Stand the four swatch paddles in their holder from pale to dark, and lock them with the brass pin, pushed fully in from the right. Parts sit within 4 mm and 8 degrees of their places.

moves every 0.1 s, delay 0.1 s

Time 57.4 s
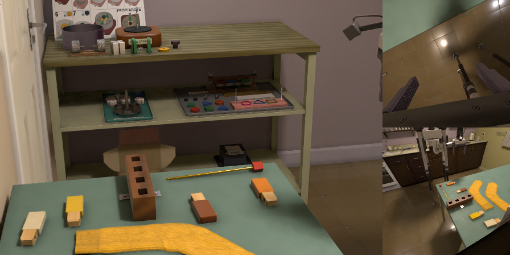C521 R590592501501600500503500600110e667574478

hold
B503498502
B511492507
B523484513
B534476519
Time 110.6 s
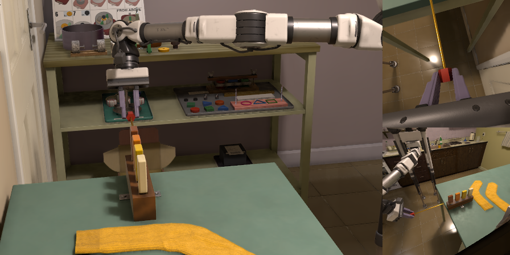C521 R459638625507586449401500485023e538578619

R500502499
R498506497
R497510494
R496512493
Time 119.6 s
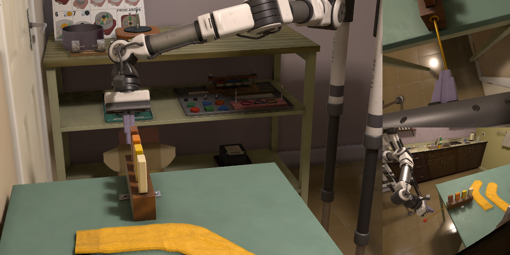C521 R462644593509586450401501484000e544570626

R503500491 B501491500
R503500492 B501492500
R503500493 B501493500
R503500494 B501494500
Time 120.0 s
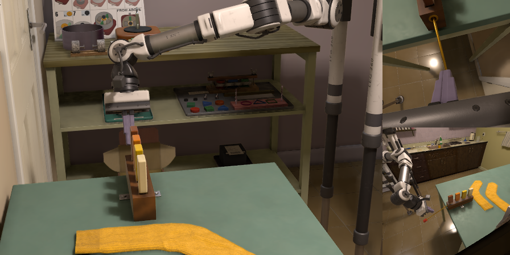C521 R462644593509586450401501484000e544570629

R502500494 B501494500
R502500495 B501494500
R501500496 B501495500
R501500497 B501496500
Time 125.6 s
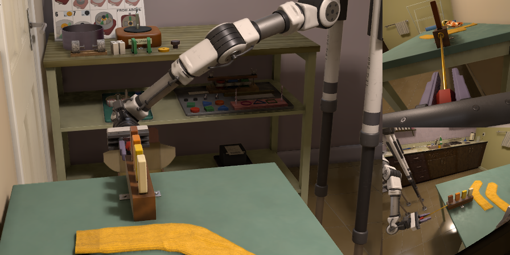C521 R461653600515509402401502485023e524593653

R501477498
R501485497
R501493497
R501497497
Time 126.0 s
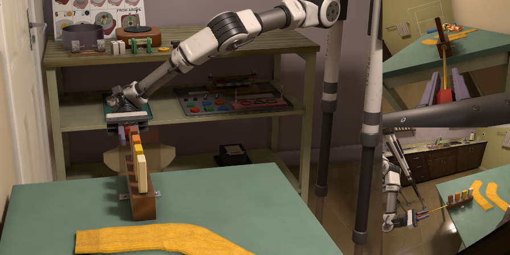C521 R461645601515508402401501485023e524586651

hold
hold
R502499493
R503498490
R503498485
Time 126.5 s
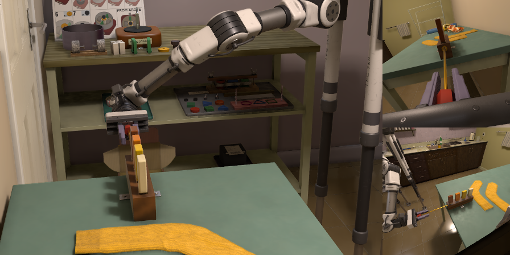C521 R461644601515508402401502485023e524585651

R504498481
R505499477
R506500476
R506500477
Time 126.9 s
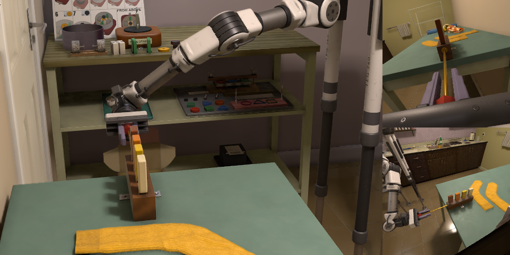C521 R461644598515508402401502485021e525586650

R507499475
R506499477
hold
hold
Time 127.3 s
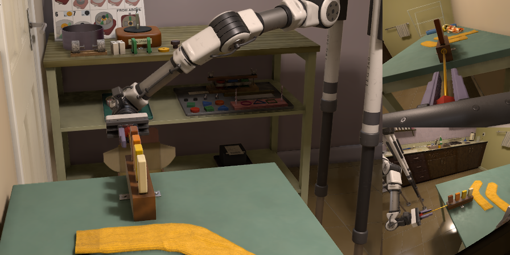C521 R461644595515508401401502485020e525586649

hold
R506499481
R507499476
R508499470
R509499464
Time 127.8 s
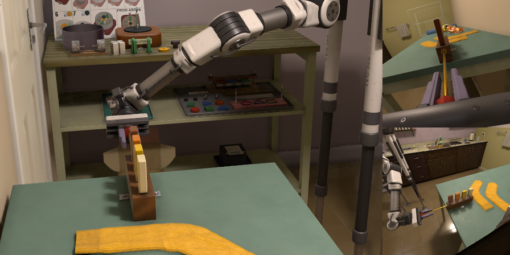C521 R462644593515508401401502485020e526586649

R509499461e511505488
R510499460
R510499461
R510499460
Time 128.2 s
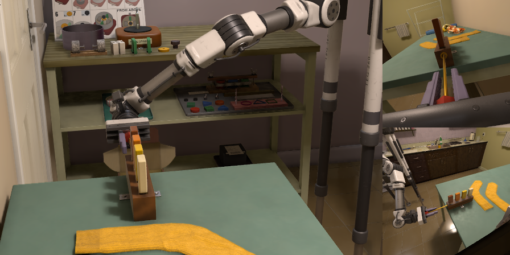C521 R463644585515508401401502485020e528587646

R510499461
R510499462
R509499466
R508499472
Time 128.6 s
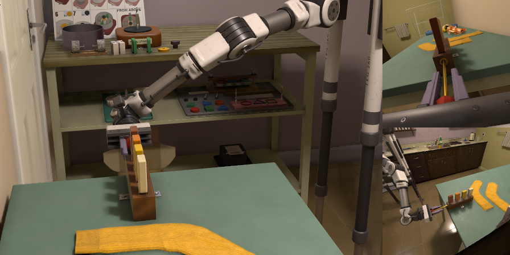C521 R464644575515508401401502485020e530589645

R507499478
hold
hold
hold
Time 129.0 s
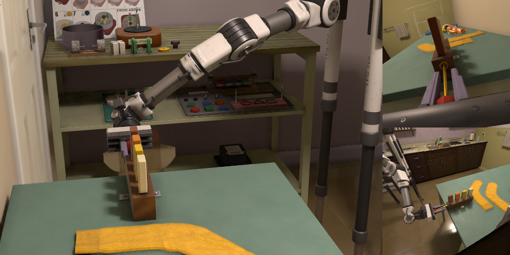C521 R465644572515508401401502485020e530589644

R504499492
R503499498500500501514
R503499499
R503499498500499500500
hold
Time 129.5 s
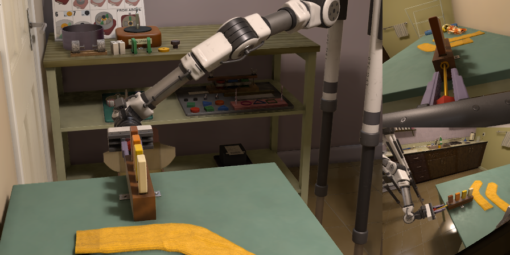C521 R466644572515508401401501485020e531588643

hold
hold
R500500499
R499500504
R498500512
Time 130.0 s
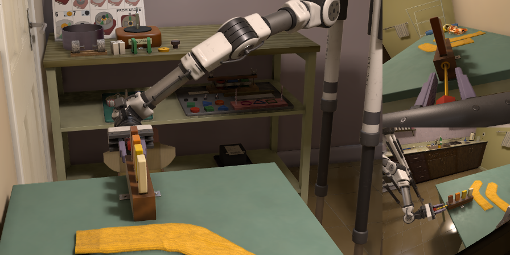C521 R466644572516508402401501484034e531589643

R495500525
R493500536
R492500541
R493500539
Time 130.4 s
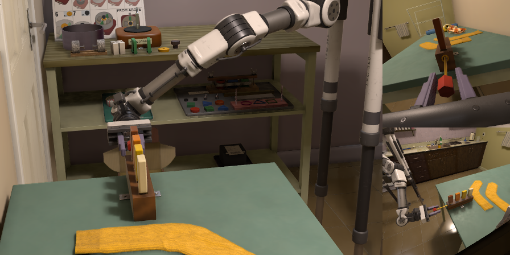C521 R464644584515508402401501485034e529587645

R494500530
R496500519
R498500509
hold
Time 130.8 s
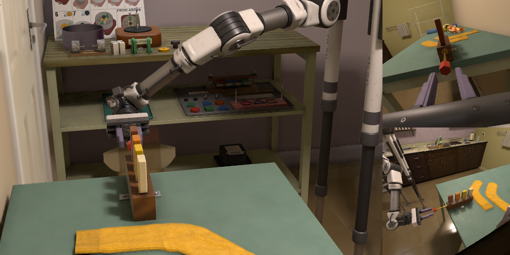C521 R462644595515508402401501485034e526585649

hold
R500500500500500500466
R500500500
hold
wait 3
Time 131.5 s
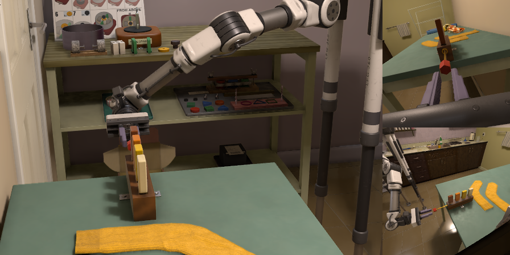C521 R462644595516508402401501484013e526585649

hold
hold
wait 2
R501500496
R503500491
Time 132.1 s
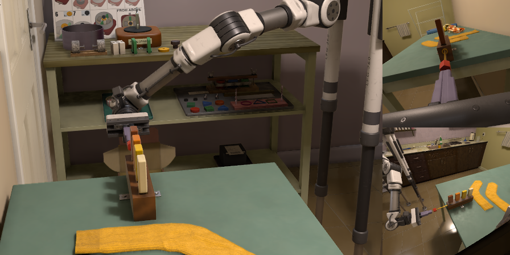C521 R462644595516508402401501484000e526585649

R505500484
R505500479
R507499470
R510499460
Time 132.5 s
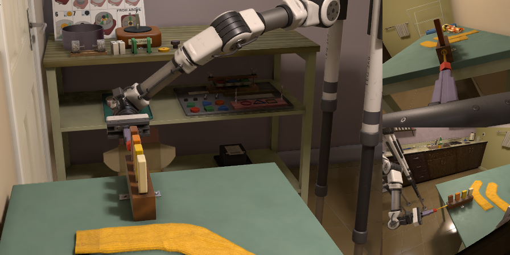C521 R462644592514508401401501486000e526585648

R511499455
R511500455
R511500456
R510500459e510509489
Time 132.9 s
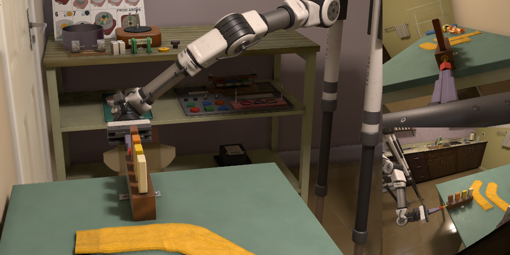C521 R464644580515508401401502485000e528586646

R509500464e509507491
R508501469
R507501473
R506501477
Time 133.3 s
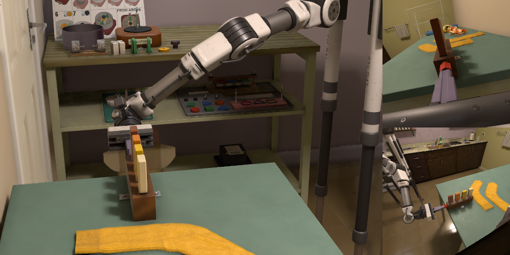C521 R466643572515507401401502485000e530589644

R506501481
hold
hold
R502501492
R500500502501500500540
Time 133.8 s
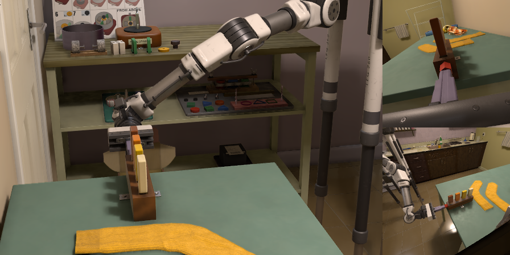C521 R466643571515507401401502485000e531589644

R497497514501500500540
R496493524501500500540
R494486531500500500540
R494480530500500500533
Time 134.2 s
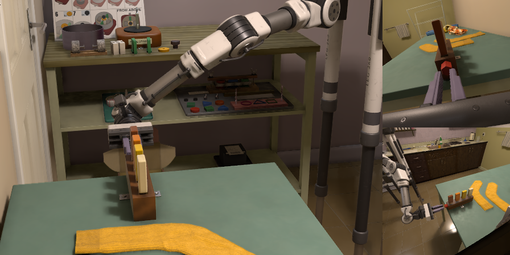C521 R465642576516508402401502484022e530586643

R495474525
R496471520
R497475514
R498482509
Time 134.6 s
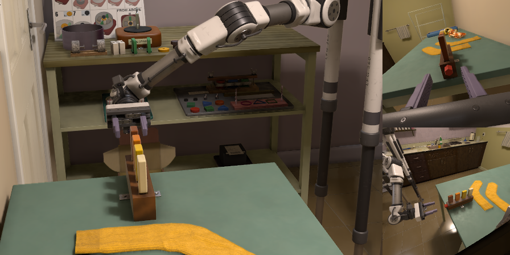C521 R463632587515508401401501485055e529577644

R500491505
R500496501
hold
hold
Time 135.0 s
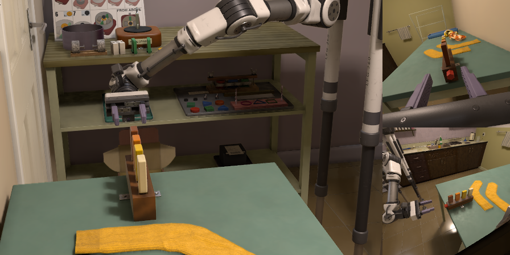C521 R463627590516508402401502484055e530573644

hold
hold
hold
hold
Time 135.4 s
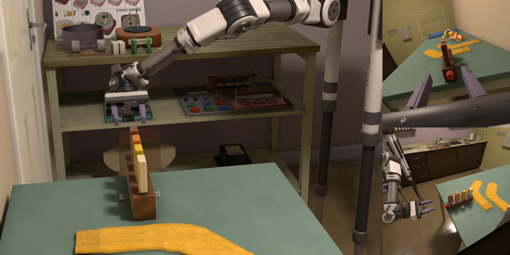C521 R463627590516508402401502484055e529573645

hold
hold
hold
hold
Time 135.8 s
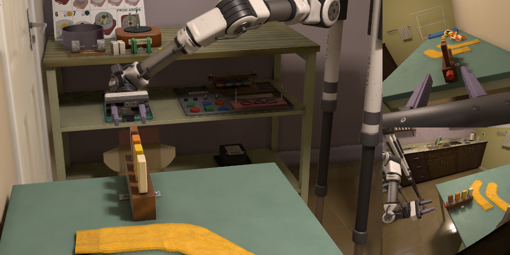C521 R463627590516508402401502484055e529573645

done
